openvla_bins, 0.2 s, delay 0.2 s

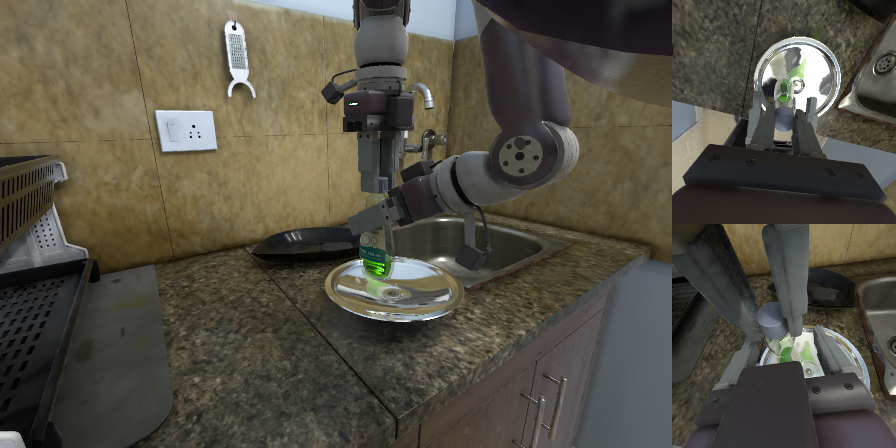R 64 -8 478, -59 27 76, 74 -20 64, 80. L 63 -61 460, 2 96 28, 78 -19 59, 26. Camera 1116, -3 -96 -28

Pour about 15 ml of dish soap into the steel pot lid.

128 127 128 128 128 128 61 128 128 128 128 128 128 49
